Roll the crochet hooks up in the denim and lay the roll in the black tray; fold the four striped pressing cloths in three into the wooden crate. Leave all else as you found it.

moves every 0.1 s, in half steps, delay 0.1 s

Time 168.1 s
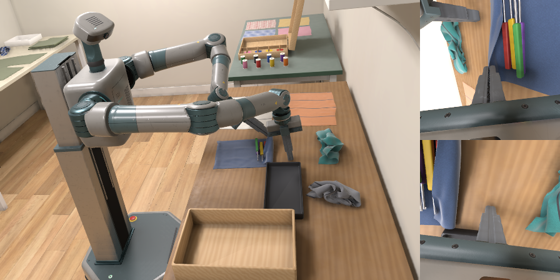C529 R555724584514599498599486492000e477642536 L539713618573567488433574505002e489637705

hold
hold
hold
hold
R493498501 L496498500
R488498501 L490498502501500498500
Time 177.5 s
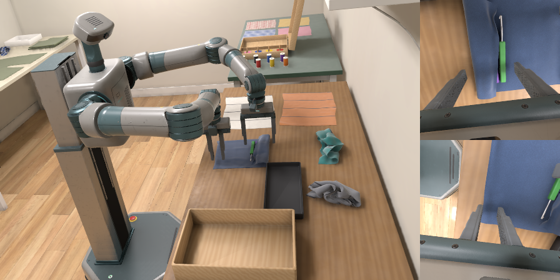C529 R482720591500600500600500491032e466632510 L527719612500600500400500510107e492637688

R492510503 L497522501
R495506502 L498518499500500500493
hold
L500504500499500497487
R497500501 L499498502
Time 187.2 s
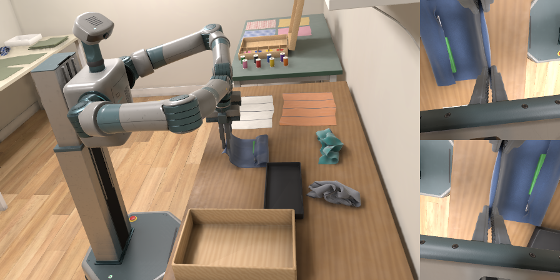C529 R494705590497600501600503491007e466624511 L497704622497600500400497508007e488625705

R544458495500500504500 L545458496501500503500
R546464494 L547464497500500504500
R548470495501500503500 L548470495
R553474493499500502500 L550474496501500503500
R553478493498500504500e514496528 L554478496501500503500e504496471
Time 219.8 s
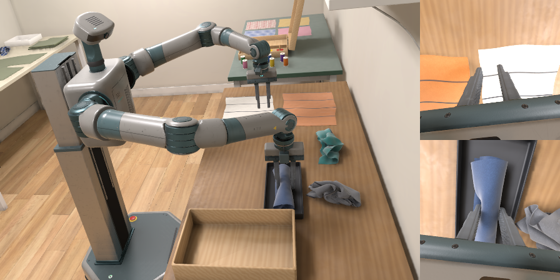C529 R542721536500600500599500485044e463639504 L538702663500600500400500508033e481627726

R493496501500500500506
R491496500
R491496500500500500505
R491496500
R492498503500500500505
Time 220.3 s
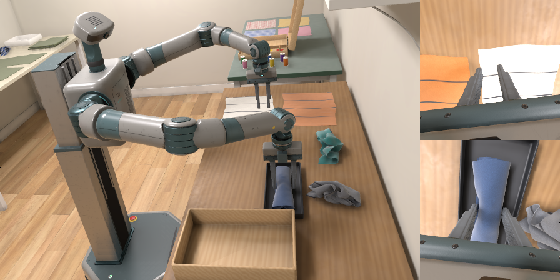C529 R541721536500600500599500485054e463638503 L538702663500600500400500508033e481627726

hold
R495498502
hold
hold
R497494501
R497490501500500500504
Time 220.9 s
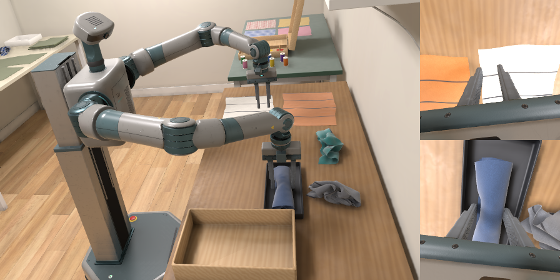C529 R540721536500600500599500485059e462638502 L538702663500600500400500508033e481627726

R497484501
R498478499
R498472499e505484509
R497466501500500500504
R497464501
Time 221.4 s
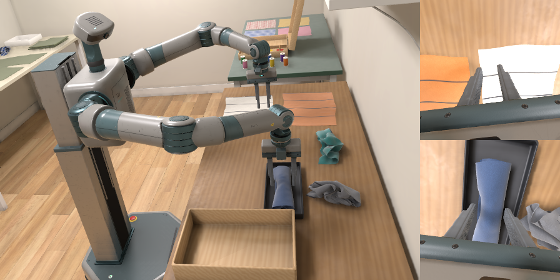C529 R540717536500600500599500485068e462635502 L538702663500600500400500508033e481627726

R497462501
R498464499
R496462500
R485462500
R471462502500500500492
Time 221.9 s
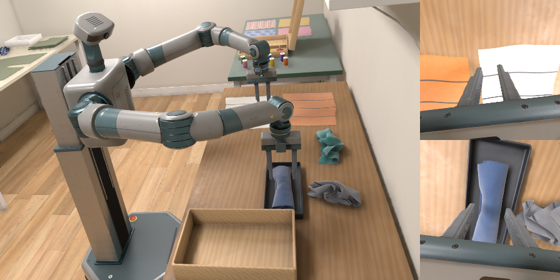C529 R540709536500600500599500485067e461631502 L538702663500600500400500508033e481627726

R449460501
R431458502500500500491e463472460
R420458504e457472454
R418464503499500502495e457472459
R430470504e464484467
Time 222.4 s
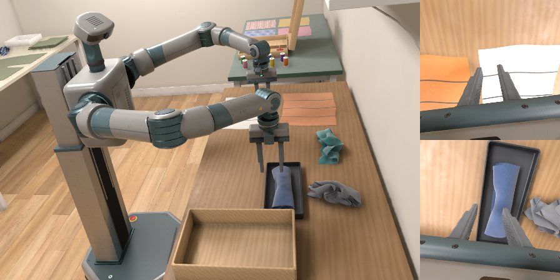C529 R528700536501600500599499485049e452625492 L538702662500600500400500508033e481627726

R448478503e477490479
R471488502
hold
hold
hold
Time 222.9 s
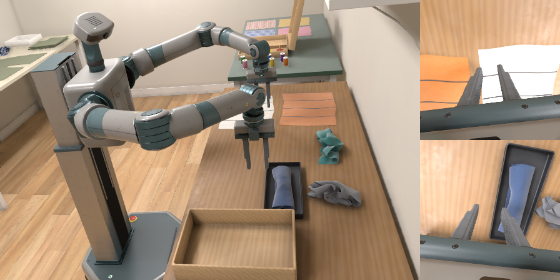C529 R519697536500600500599500485050e449624489 L538702663500600500400500508033e481627726

R493498506500502500500
R486498511 L497498501500496500500
R479496522500506500500 L500498500500492500500
R472496529500508500496 L500500500500488500500
R464498541500512500500 L501500498500486500500
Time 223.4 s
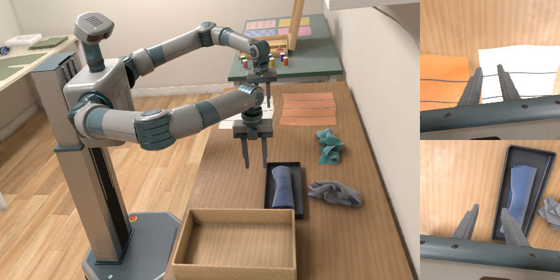C529 R517697539500600500598500483050e448623488 L539702662500600500400500505033e481627726

R458498549500514500500 L501502498500482500500
R452498559500516500500 L501502498500480500500
R447498566502518501500e505488509 L501502498500476500500
R444498571502520501500 L503502499500474500500
R443498573502520501497 L503502499500474500500
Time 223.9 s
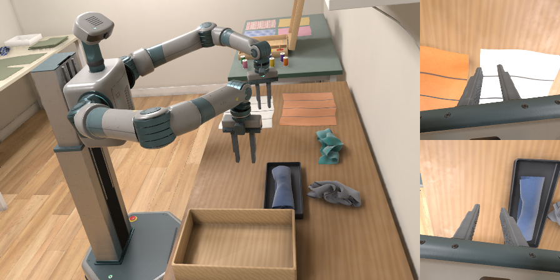C529 R507697550500600500596500471046e448621489 L539703662500600500401500490033e482628725

R443498578500522500500 L503502499500472500500
R444498580500522500500 L502502496500472500500
R449498580500524500500 L502502496500470500500e501498492
R453498580502524501500 L502504496498472499500
R461498579501524503500e534486546 L501502498500472500500
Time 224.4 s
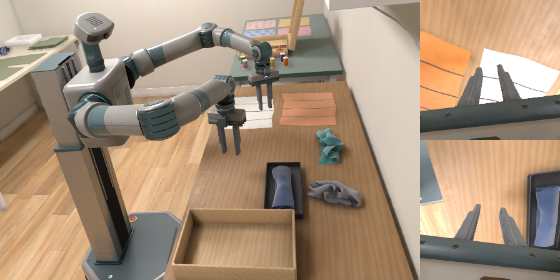C529 R496697567501600499589499455043e453618496 L540704661500600500405500469033e482627724

R466498577501524503496e534482550 L501504498500474500500
R473500576502524501500e535484553 L501504498500474500500
R478502578502526501500e536488556 L502504496500474500500
R481502581502528501500 L500502496500472500500
R483504587500530500500 L500504496500472500500
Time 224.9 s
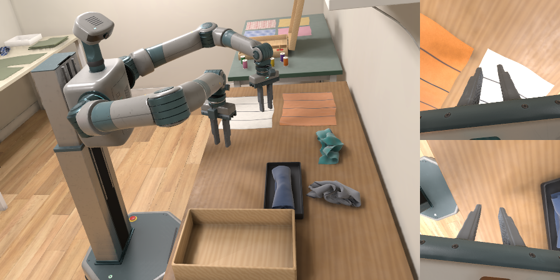C529 R489697585500600500579500439039e461614508 L541705661500600500414499450033e483627723

R485508592500532500500 L499506497500470500500
R486510599500534500500 L499506497500468500500
R488512602502536501500e541496590 L500506496500468500500
R489512603501538498497 L500506496500468500500
R489514603501540498500 L500506496500468500500
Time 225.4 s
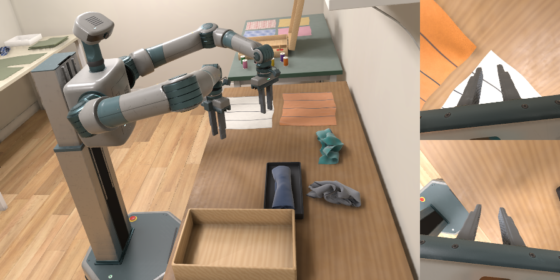C529 R486700606500600500560500420039e469612527 L541706660500600500428499431033e483628722

R491516603501540498500 L500506496500468500500
R494518602502538501500 L500508496500468500500e506502487
R495518601502538501500 L500508496500470500500e506502487
R496518597503536499500 L500508496501470498500e505502489
R496520592501536498500 L500508496501472498500e504504491
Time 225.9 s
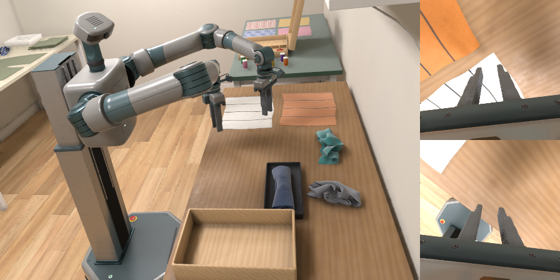C529 R485703626500600499537500407036e474612546 L542708659499600499445499417033e484628721

R499520585501532498500 L498508495500474500500
R500518579503530499496 L498508495500476500500
R503518571503528499500e505514572 L497510497500478500500
R504518565503524499500 L499510497500480500500
R504518559501522498500 L497510497500482500500
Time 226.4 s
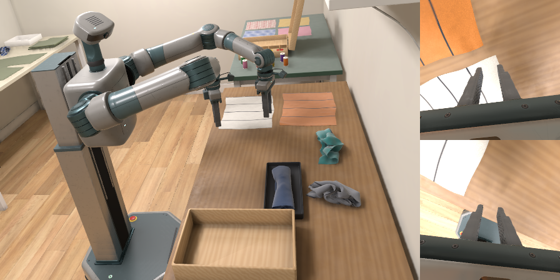C529 R485708647500600500510500401032e477615568 L542711659500600500464500407033e484629720

R506520555500520500500 L497512497500482500500
R508522552500518500500 L497514497500484500500
R507524549501518498500 L497516497500486500500
R506526546501518498500 L499518497500486500500
R506524544501516498500 L497518497500486500500
